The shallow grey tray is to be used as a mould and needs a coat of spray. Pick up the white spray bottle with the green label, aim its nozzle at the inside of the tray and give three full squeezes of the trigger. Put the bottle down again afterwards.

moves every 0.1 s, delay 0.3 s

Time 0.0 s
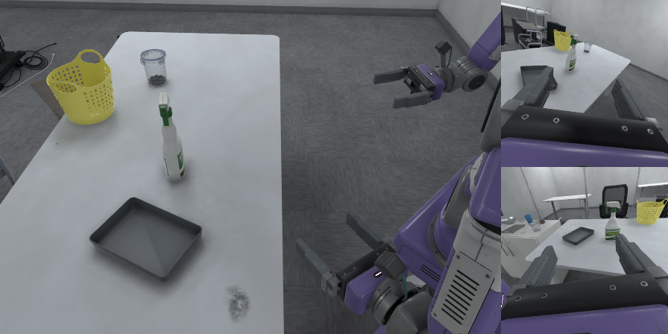C543 R582627456403507477476493597094e666554458 L528626347450507587586494550094e566552322

hold
R500502500 L500502500
R500508500e500508500 L500508500e500508500
R500516500e501517499 L500516500e500517501
R500523500e500523501 L500523500e500523499
R500527500e497525505 L500527500e497525496
R500524500e498523503 L500524500e498523497
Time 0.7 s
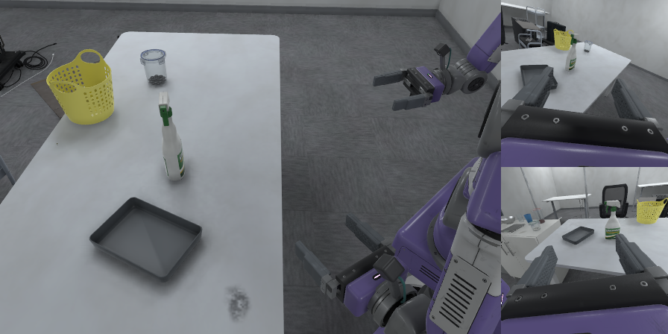C543 R582630456403507477476493597094e666556459 L528629347450507587586494550094e566554321

R500521500e499521501 L500521500e499521499
R500519500e500519499 L500519500e500519500
R500519500e500520499 L500520500e500520500
R500519500e501520499 L500520500e501520501
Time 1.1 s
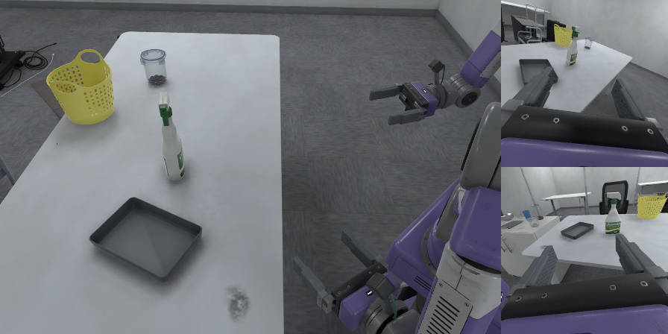C543 R582642456403507477476493597094e665568460 L528641347450507587586494550094e565566320

R500519500e501520499 L500519500e501520501
R500516500e502517495 L500515500e503517504
R500508500e503510494 L500508500e504510505
hold
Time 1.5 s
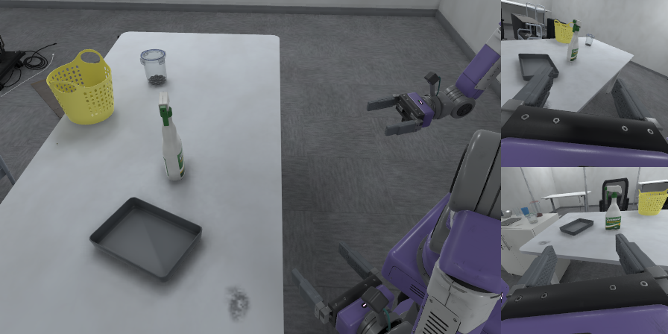C543 R582649456403507477476493597094e665575460 L528648347450507587586494550094e565573320

R500500500
hold
hold
hold
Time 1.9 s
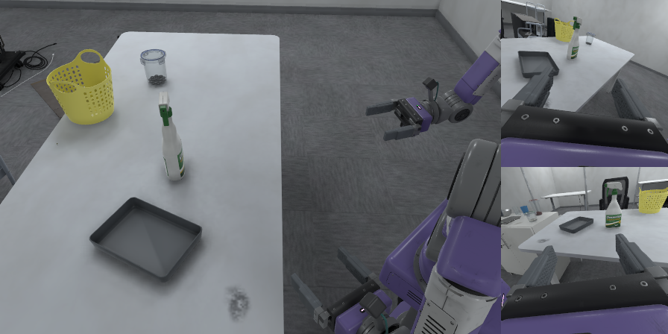C543 R582652456403507477476493597094e666579458 L528651347450507587586494550094e567577322

hold
Le496501502
hold
Le494501504
hold
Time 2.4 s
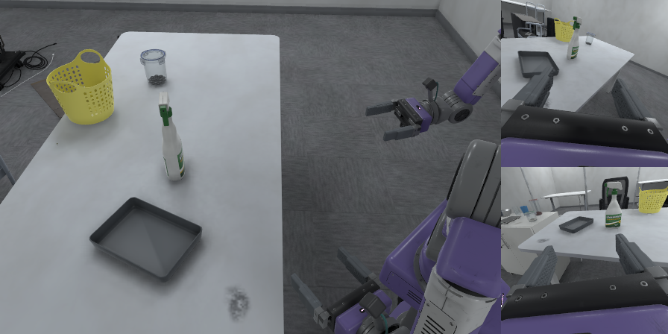C543 R582652456403507477476493597094e666579458 L528651347450507587586494550094e566577322

Le493501505
hold
Le492502505
hold
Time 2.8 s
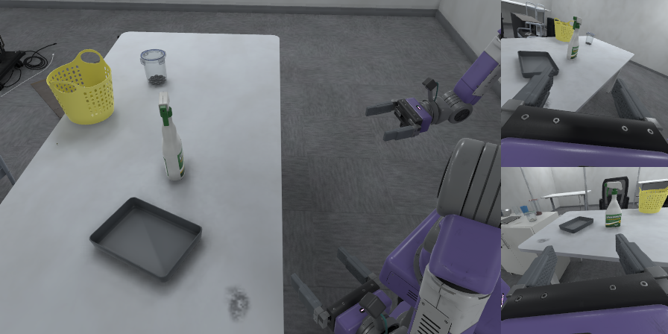C543 R582652456403507477476493597094e666579459 L528651347450507586586494550094e563578324

Le491502506
Le489503507
Le488504508
Le488504508
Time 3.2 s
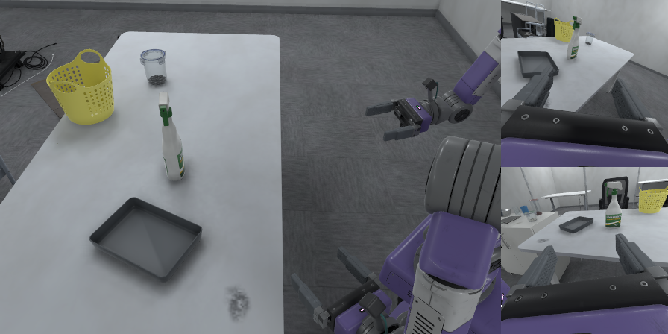C543 R582652456403507477476493597094e666579458 L528651347450507587586494550094e562578325

Le486505509
Le483506511
L499501500e482508512
L489504503498497498500e496500509
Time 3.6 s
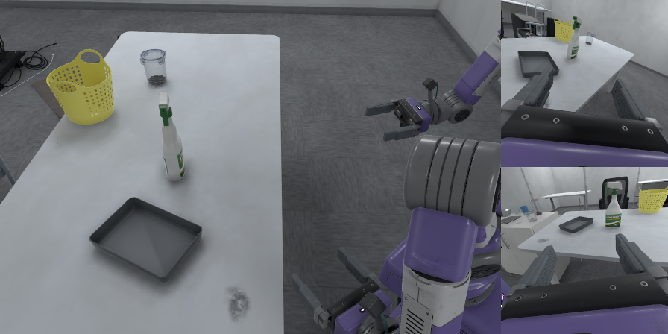C543 R582652456403507477476493597094e666579458 L528651347450507587586494550094e555580329

L476507506496494496500e513490505
L464510510494490494500
L454514513491487492500
L450514518490485492500
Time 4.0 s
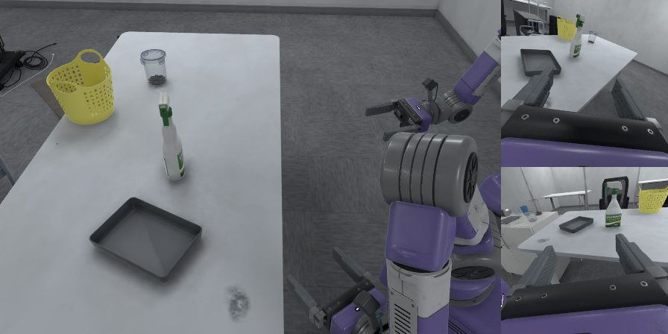C543 R582652456403507477476493597094e666579458 L524652348448510585585494553094e552581333

L451512521490484493500
L454510526491484494500
L457507531491484494500
L461504536491484495500
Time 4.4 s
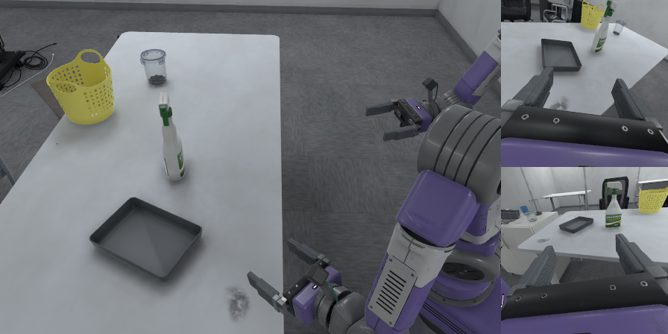C543 R582652456403507477476493597094e666579458 L505658355435525572573493568094e563575334

L467501540492486497500
L476500536494489498500
L484500528496493499500
L489498522497495500500
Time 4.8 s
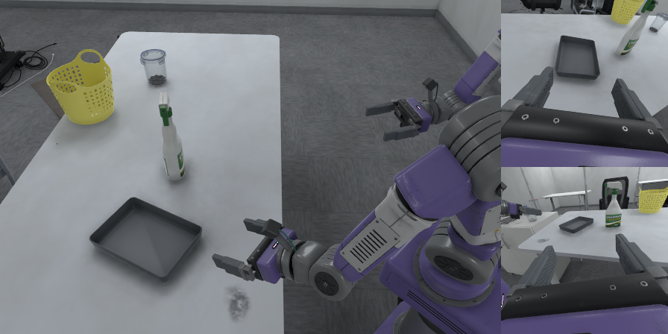C543 R582652456403507477476493597094e666579458 L485660371422539549553499585094e567572335

L490499521497495500500e493499519
L491502520498495499500e493498531
L493503517498497499500e497497545
L494497513498498501500e504496549
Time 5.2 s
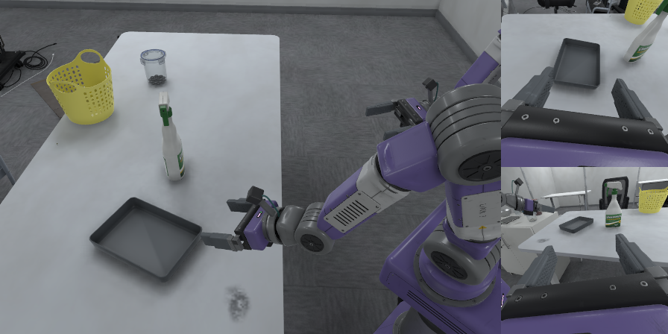C543 R582652456403507477476493597094e666579458 L480660381419542541546503589094e565572339

L494492512499498502500e507498541
L495495511499497502500e506501534
L495499511e506503536
L495499512499498501500e507505539
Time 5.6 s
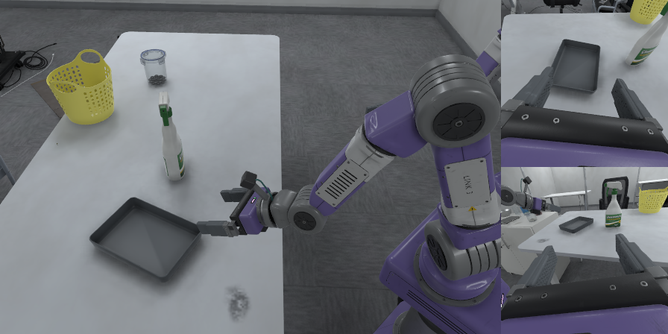C543 R582652456403507477476493597094e666579459 L477659388417543536542505591094e564571356

L496498512499498501500e508506539
L496498513499497501500e510508542
L492497522498496501500e518518561
L489495532498495502500e526531576
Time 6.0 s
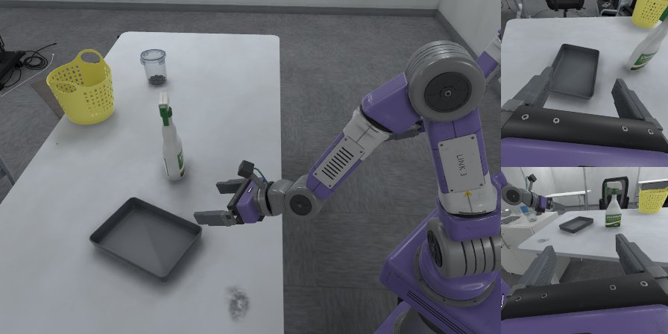C543 R582652456403507477476493597094e666579458 L475658393415542532538507592094e568573376

L489494539497494503500e531541576
L488492544497494504500e533549569
L487491548498493505500e531554559
L487492551498493506500e526553546
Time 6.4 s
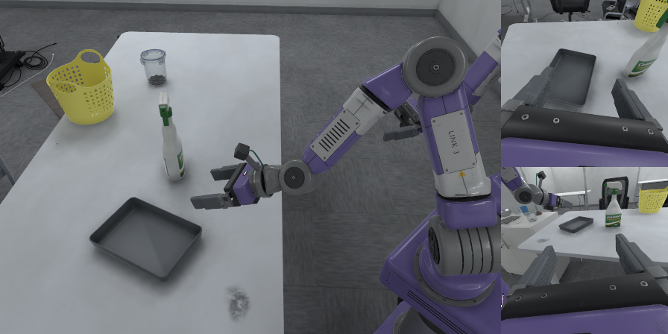C543 R582652457403507477476493597094e666579458 L471657404413541526533510594094e575580396

L488492552498493506500e520550535
L489493552499493507500e514547527
L489493552500493508500e506542520
L489495552500493508500e499536514
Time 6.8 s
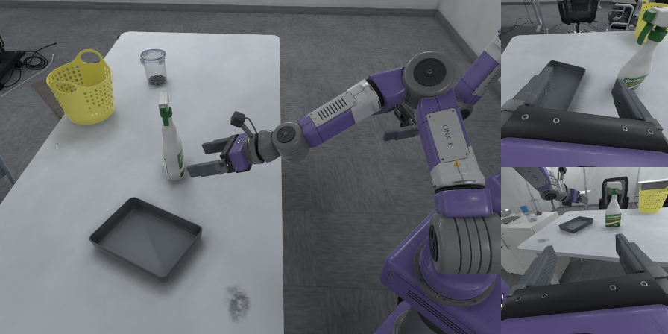C543 R582652456403507477476493597094e666579458 L466653425408535516523516596094e588601421

L489496552500493509500e491532510
L488500551501493510500
L487500548502493511500e473527503
L489505537502493509500e471522499
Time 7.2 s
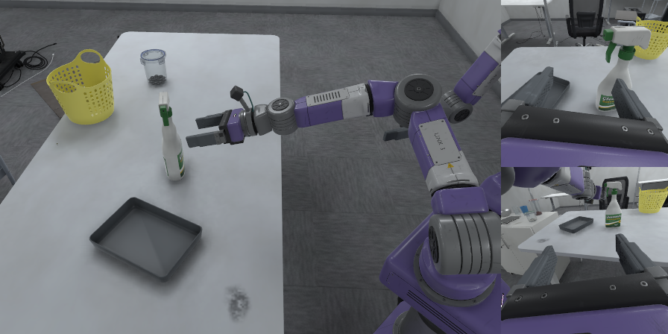C543 R582652456403507477476493597094e666579458 L461651450403523504509519598094e590622431

L493504524502494507500e476518498
L497502511502497504500e487511499
hold
hold
